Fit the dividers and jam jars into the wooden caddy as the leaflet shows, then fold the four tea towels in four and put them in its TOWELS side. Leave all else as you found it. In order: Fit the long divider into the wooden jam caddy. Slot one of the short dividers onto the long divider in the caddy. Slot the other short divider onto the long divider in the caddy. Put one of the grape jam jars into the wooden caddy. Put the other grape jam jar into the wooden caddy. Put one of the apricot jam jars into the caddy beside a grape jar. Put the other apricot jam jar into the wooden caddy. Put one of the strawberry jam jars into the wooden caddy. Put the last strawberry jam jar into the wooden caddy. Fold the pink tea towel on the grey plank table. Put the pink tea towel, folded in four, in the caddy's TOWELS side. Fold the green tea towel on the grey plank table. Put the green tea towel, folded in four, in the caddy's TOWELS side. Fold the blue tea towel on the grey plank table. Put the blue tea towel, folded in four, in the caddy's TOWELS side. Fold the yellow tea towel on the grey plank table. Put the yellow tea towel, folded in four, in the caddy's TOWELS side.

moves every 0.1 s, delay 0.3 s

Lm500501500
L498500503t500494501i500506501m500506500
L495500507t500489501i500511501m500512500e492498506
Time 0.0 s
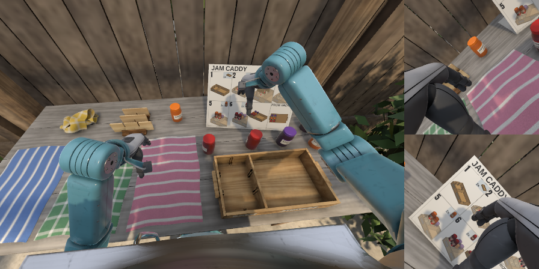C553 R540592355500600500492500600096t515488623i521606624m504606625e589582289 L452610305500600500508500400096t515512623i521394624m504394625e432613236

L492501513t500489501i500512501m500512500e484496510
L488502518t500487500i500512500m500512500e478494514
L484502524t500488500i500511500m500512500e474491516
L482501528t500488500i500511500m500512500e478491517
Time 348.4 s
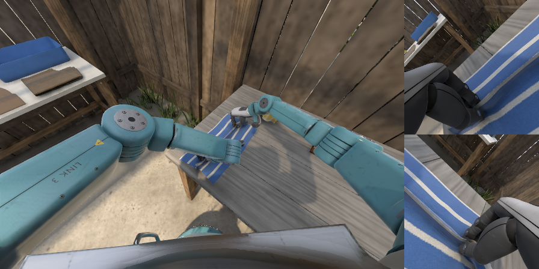C553 R543645371499600501424498565000t515536624i521547624m505545624e586578293 L502645323498600501576502435000t515466625i522452625m503454625e461562293

R500474500 L498474501500501500500e487497504
R500472499500502500500 L497472502500502500500e486496504
R500471498501504501500 L494471504500504501500e483498504
R501471497501506502500 L490471506501506502500e480499504
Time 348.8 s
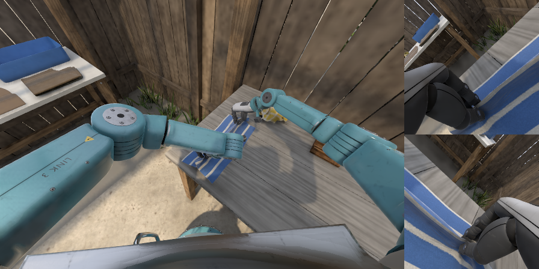C553 R544637371499600501424498565000t515536624i521547624m505545624e590575293 L502637324498600502576502435000t515466625i522452625m503454625e457562294

R501470495502509502500 L486471509502509502500e476500503
R500470494503511503500 L483471512503511502500e474491505
R499473493503513503500 L481473514503513503500e474480507
R499476491503514503500 L480476515503514503500t505464483e473475506
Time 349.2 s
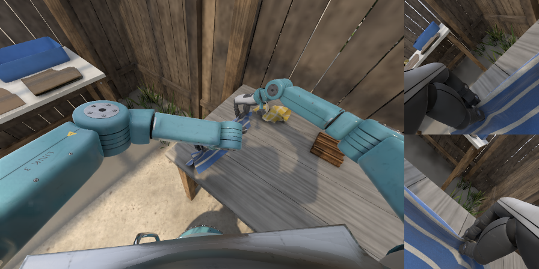C553 R544624370497600503429496570000t515536624i521547624m505544624e596571291 L499624325497600503571504430000t515466625i522452625m503454625e450560296

R499479490503515503500 L479479517504515503500
R498482489504516503500 L478482518504516503500
R496487488504517502500 L479487519504516503500
R495492488504517502500 L480491521505516502500e469491497
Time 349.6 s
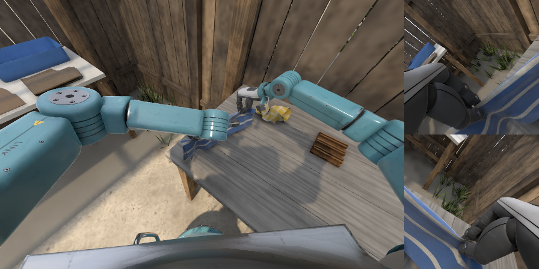C553 R543613367495599508443490582000t516536624i521547624m505544624e604568288 L491614332495600508557510418000t515466625i522452625m503454625e439554298

R494496488504516502500 L481495520505516502500e468495495
R493499488505515502500 L482498519504516501500e469495493
R493500488505514501500 L484500518504515501500e474494493
R493500489504513501500 L486500517504513501500
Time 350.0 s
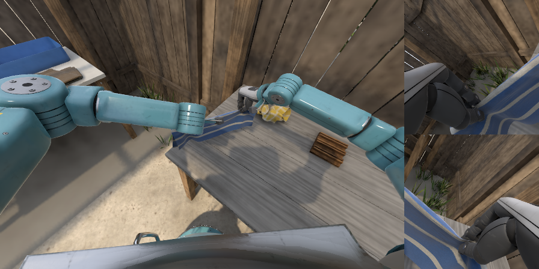C553 R542608363494599516464483592000t516536624i521547624m505544624e607569284 L483608340494598516536517408000t514466625i522452625m503454625e426547298

R493501491503512501500 L489501515504511501500
R494500493502510501500 L491500513503509500500
R496500495502507500500 L494500509502506500500
R498500496 L496500505501504500500
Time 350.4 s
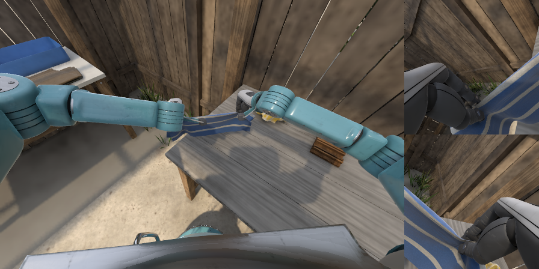C553 R539608358496597523483477596000t516535624i521547624m505544624e606574282 L476608348496597523516523404000t514466625i522453625m503454625e415545295

R499501498500502500500 L498501502501502500500
R500500499500501500500
R500500500
hold
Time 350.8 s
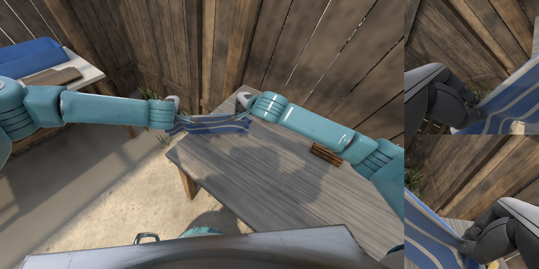C553 R537608356498597526492474596000t516535624i521547624m505544624e603577282 L474608351497597525508526404000t514466625i522453625m503454625e411545294

hold
hold
hold
L501499500
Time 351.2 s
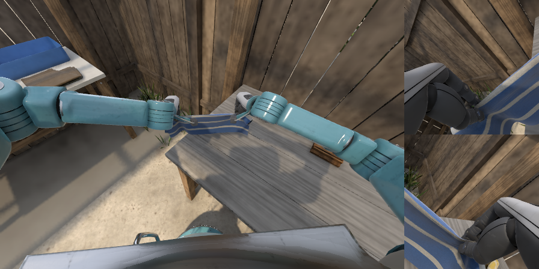C553 R537608356498597526492474596000t516535624i521547624m505544624e603577282 L474608351498597526508526404000t514466625i522453625m503454625e410545294

hold
hold
hold
hold
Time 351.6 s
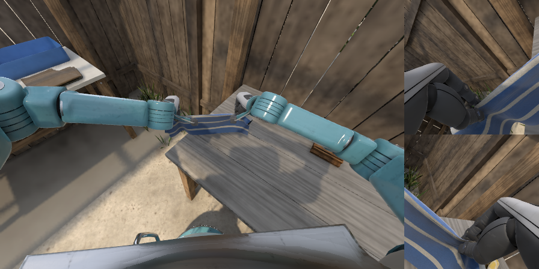C553 R537608356498597526492474596000t516535624i521547624m505544624e603577282 L474608351498597526508526404000t514466625i522453625m503454625e411545294

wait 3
B500500496
B500500486
B500500475
B500500464
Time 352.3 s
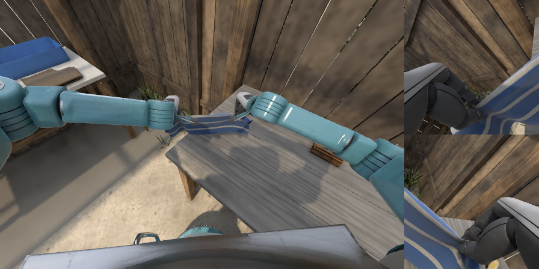C553 R537608356498597526492474596000t516535624i521547624m505544624e603577282 L474608351498597526508526404000t514466625i522453625m503454625e411545294

B500500453
B500500444
B500499437
B500499431
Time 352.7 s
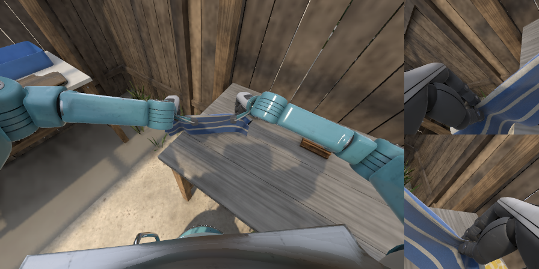C553 R537608356498597526492474596000t516535624i521547624m505544624e602577284 L474608351498597526508526404000t514466625i522453625m503454625e409545292

B500500426
B499500423
B499500422
B500500423
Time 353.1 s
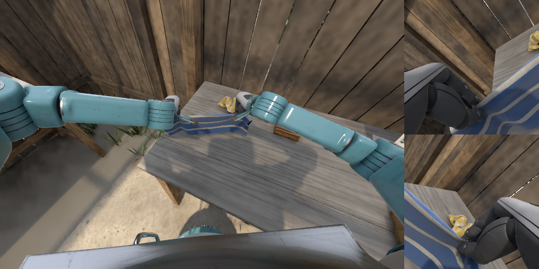C553 R537608356498597526492474596000t516536624i521547624m505543624e601577285 L474608351498597526508526404000t514466625i522453625m503453625e408545291

B500500425
B500500428
B500500434
B500500441
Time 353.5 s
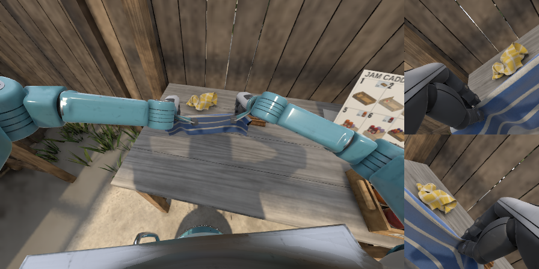C553 R537608356498597526492474596000t517536624i521547624m505543624e601577285 L474608351497597526508526404000t514466625i522453625m503453625e408545291

B500499449
B500499459
B500500470
B500500481
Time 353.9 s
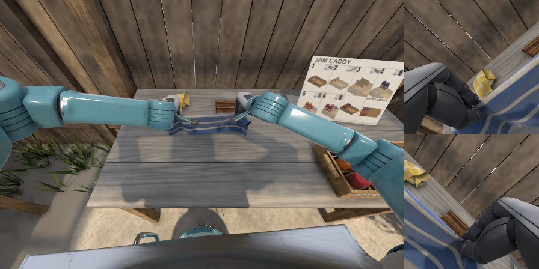C553 R537608356498597526492474596000t517536624i521547624m505543624e602577284 L474608351497597526508526404000t513466625i522453625m503453625e409545292

B500500491
hold
hold
hold
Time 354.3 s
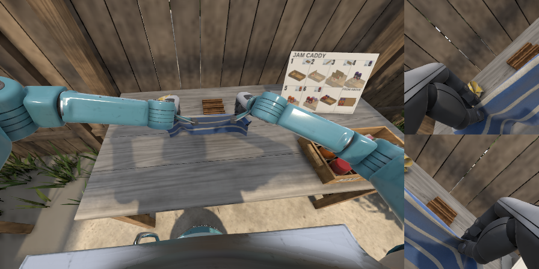C553 R537608356498597526492474596000t517536624i521547625m505543623e603577283 L474608351498597526508526404000t513466625i522453625m503453625e410545293

hold
hold
hold
hold
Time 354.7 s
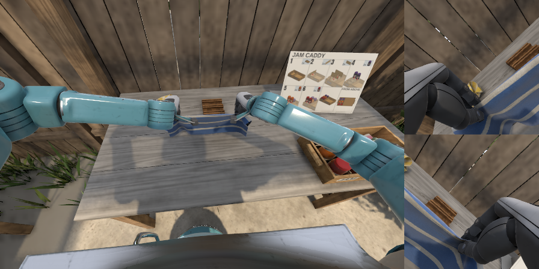C553 R537608356498597526492474596000t517536624i521547625m505543623e603577282 L474608351498597526508526404000t513466625i522453625m503453625e411545294

hold
R500501500
R500504500502500500500 L500504500502500500500
R500508500504500500500 L500508499504500500500
R500513499506500501500 L500513498506500501500
R501517498509500501500 L500517498509500501500
R501521494511500501500 L501522494511500501500
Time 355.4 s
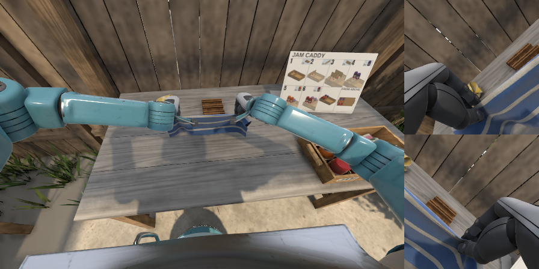C553 R537609356498596527492473596000t517536624i521547625m505543623e603577282 L474609351498596527508528404000t513466625i522453625m503453625e411546294

R501523489512500501500 L501524489512500501500e506522498
R501524483512500501500 L501524482511500501500
R502524477511500500500 L502523477511500501500t506463483
R502523474510500500500 L502523474510500501500
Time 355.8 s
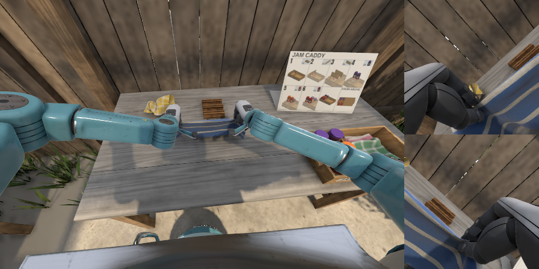C553 R537616355497592539493460592000t517536624i521547624m505543623e604582277 L475616350496592540508540409000t513466625i522453625m503453625e412553293

R503522473509500501500e506511475 L502523473509500500500
R503522473507500501500 L503522473507500500500
R502521473506500500500 L503521473506500501500
R502520473504500500500 L502520473504500501500e505526488
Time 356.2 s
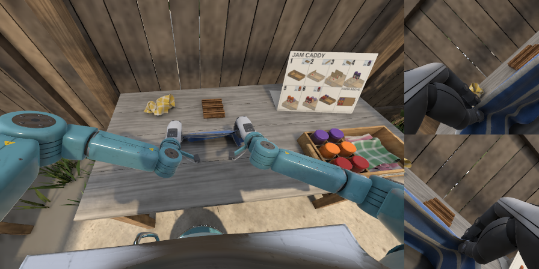C553 R538626346496585553493447584000t517536624i521547624m505543623e606589266 L475626341495585553507553416000t513466625i522453625m503453625e414563291

R502518473503500500500 L502519473503500500500e500529483
R503515475 L502516475e497528482
R502513478 L501513478e498521486
R502509484 L501509484e499513490
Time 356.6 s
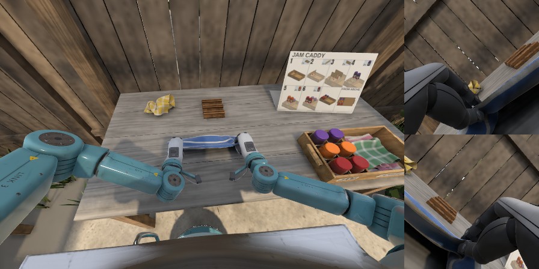C553 R539634335495581559493441580000t517535624i521547624m505543623e607593257 L476634330495580559507560420000t513466625i522453625m503453625e417574287

R501506490 L501506490e499509492
R501503495 L500503495
hold
hold
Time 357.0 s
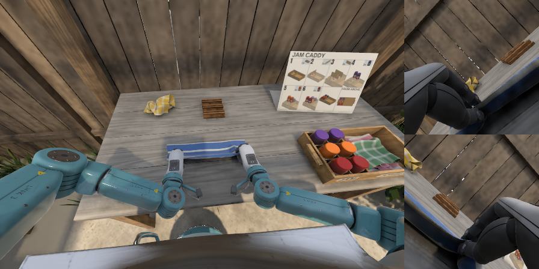C553 R540639327495580560493440580000t517535624i521547624m505543623e609594251 L477639322495580560507560421000t513466625i522453625m503453625e416583281

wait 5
R500500501t502529487i498483491m500497497 Lt505468486i497517491m502507495
Rt500510495i500503499m499513501 L499500500t503488495i499498499m500492499
Rt499487500i501526503m499528503 Lt502513500i500476502m500477501
Rt498478501i500530501m499530503 Lt501522500i500472501m499475501
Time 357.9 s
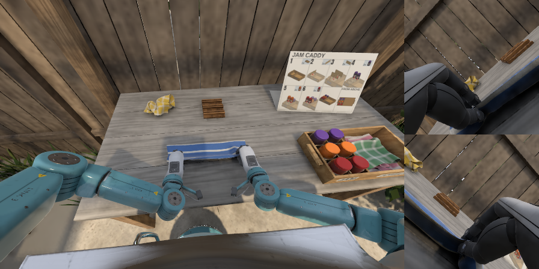C553 R540639326495580560493440580000t517535624i521547624m505543623e609594250 L477639321495580560507560421000t513466625i522453625m503453625e416584280

Rt499474502i499527500m500522501 Lt501526501i499474500m500480500
Rt499485500i499514498m500514499 Lt500514500i500484499m500486499
Rt500495499i500505499 Lt500504500i500493500
Rm500504500
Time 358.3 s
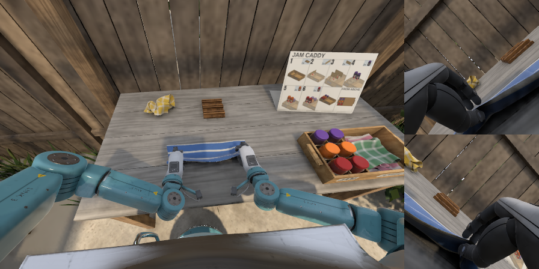C553 R540639326495580560493440580023t516528624i522566627m504566626e609594250 L477640321495580560507560421022t515473624i521436626m504435626e416584280

hold
hold
hold
Rt500500501
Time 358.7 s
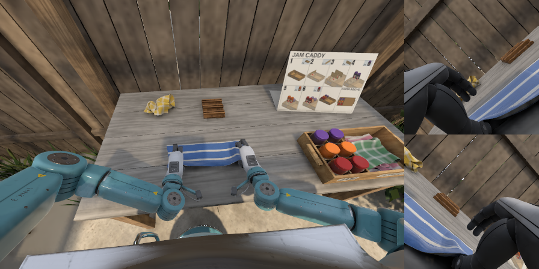C553 R540639326495580560493440580050t515514624i521580625m504579625e609594250 L477639321495580560507560421051t515486625i521420626m504421625e416584280

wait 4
R501498498 L500497498
R502495495 L499493494499500500500
R504490492499500500500 L498489491498502500500e488500494
R507486491498500500500 L496485491496504500500e481497493
R513482493497500500500 L494483494494508501500
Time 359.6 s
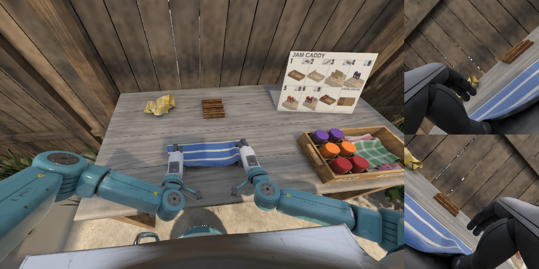C553 R540639326495580560493440580051t515514625i521580625m504579625e609594250 L477639320495580560507560420051t515486625i521420626m504421625e416584280

R519479496496500500500 L494481499493512501500
R521479499496500499500 L494482501493513500500
R520481501497500499500 L495484501493512500500
R515484501498500500500 L496487500494509500500
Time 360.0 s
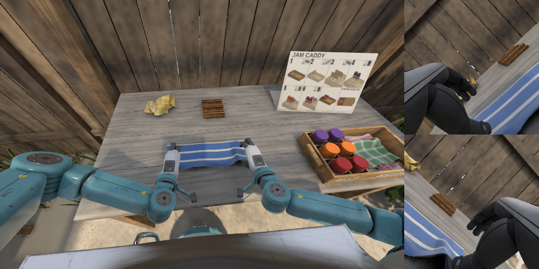C553 R544633322495582557494443582051t515514625i521580625m504579625e613590249 L475633317499584555499555416050t515486625i521420626m504421625e409582278

R511489500498500500500 L497490500496506500500
R507494500 L498494500498504500500
hold
hold
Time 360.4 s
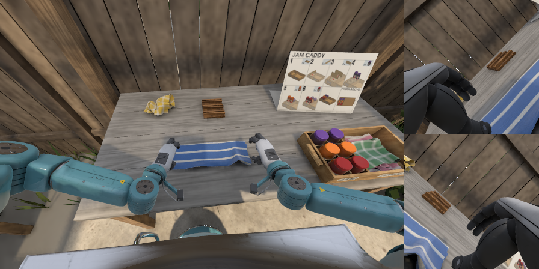C553 R551625322495584553493446584051t515514625i521580625m504579625e621580249 L473627317507588546486547413050t515486625i521420626m504421625e399571279

R500500500
hold
R501499500 Lt500502500i500498500m500498501
R504497501 L502500501499502500500t500507500i500493500m500493501
R507494501499500500500 L504500503498505501500t500509500i500491500m500490501e500491504
R512490502498500500500 L506499505497508502500t500508500m500492500e499486506
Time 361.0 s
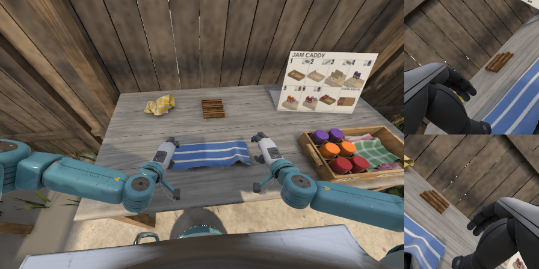C553 R553624322496585553493447584051t515514625i521580625m504579625e623578249 L473626317508589545484546413051t515486625i521420626m504421625e396569278

R517486503497500500500 L507498505496511503500e497483506
R522483504496500500500 L509498506496513503500e496483505
R524480503496500500500 L510498507495515503500e498480506
R525479504496500500500 L511498508495516503500e499478507
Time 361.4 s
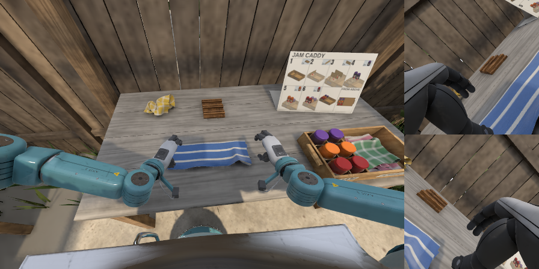C553 R556621323496586551493449585051t515514625i521580625m504579625e625574249 L475625318510590542476543413068t515495625i521412626m504411626e396566280

R526479504496500499500 L512497508495516503500
R526479504496500499500 L512498507494516503500
R525479503496500500500 L512498507494516503500
R525480503496500500500 L511497507495516503500
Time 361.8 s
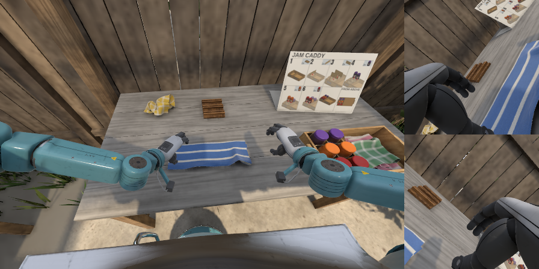C553 R566613324496589546493454588051t515514625i521580625m504579625e631560248 L479625321514593533456535418070t515496625i521411626m504410626e395558282

R526480504496500500500 L511497508495516503500
R526480504496500499500 L512498508494516503500
R525480504496500499500 L513498508494516503500
R522481504497500500500 L513500507495516504500
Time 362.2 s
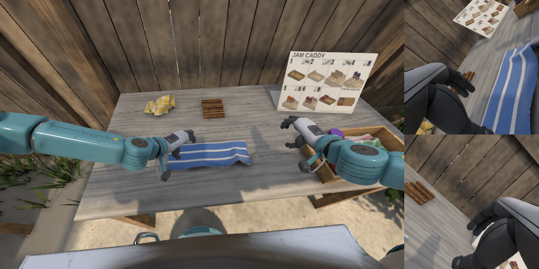C553 R577605325496591541493459591051t515514625i521580625m504579625e635542245 L484624323516596522436527428070t515496625i521411626m504410626e398549286

R519484503497500500500 L514503507496516504500
R514489502 L516507506497516504500
R509493501498500500500 L517511506498516504500
R505496501499500500500 L518513506498516505500
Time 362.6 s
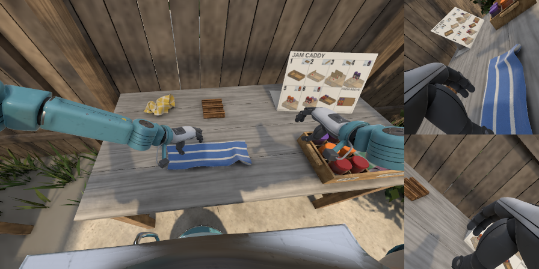C553 R587597326497593536492464593051t515514625i521580625m504579625e634527240 L490624326514598511420518443070t515496625i521411626m504410626e406539292

L518513506498516505500
L519513506499517505500
L519513506499516504500
L518515506498515504500e536512504
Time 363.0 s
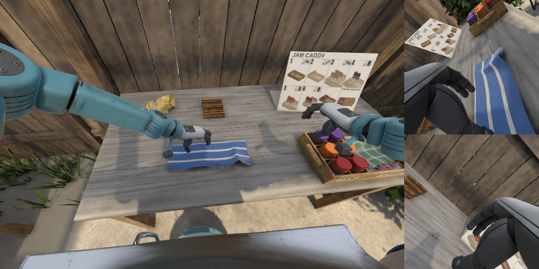C553 R590594327497594534492466594051t515514625i521580625m504579625e633521238 L497629328510599505408511463070t515496625i521411626m504410626e420534297

L515518505498514504500
L510521503499510503500
L506523501500505502500e510524499
L502521500
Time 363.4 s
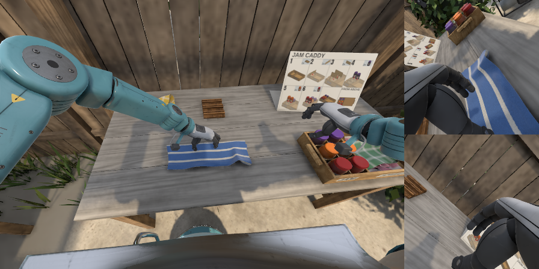C553 R590594327497594534492466594051t515514625i521580625m504579625e633521238 L504634331504600501401504485070t515496625i521411626m504410626e437535300

L501516500
L500512501
L500510500
L500507500
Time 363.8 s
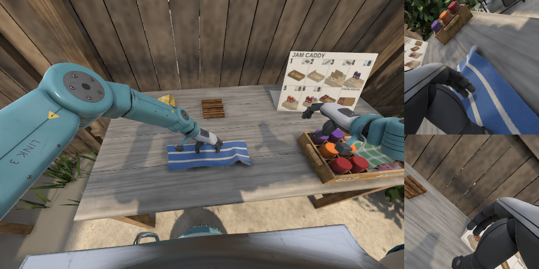C553 R590594327497594534492466594051t515514625i521580625m504579625e633521238 L506643331501600500400501492070t515496625i521411626m504410626e443544299

hold
Lt501496500i500501500m500501500
L499502500t501490500i500505500m500503500
Lt501484500i500508500m500505500
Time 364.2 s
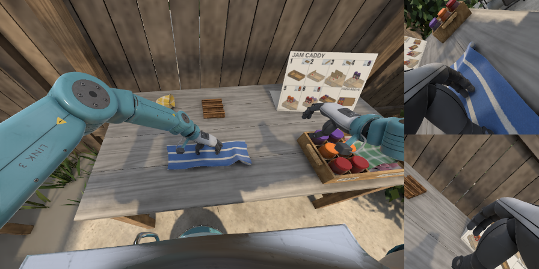C553 R590594327497594534492466594051t515514625i521580625m504579625e633521238 L506646331501600500400502492070t515497625i521411626m504411626e444548299

Lt501487500
Lt501489499i500506499m500506499
Lt500492499i500506499m500507499
Lt500493499i500506499m500507499
Lt500494500i500505500m500506500
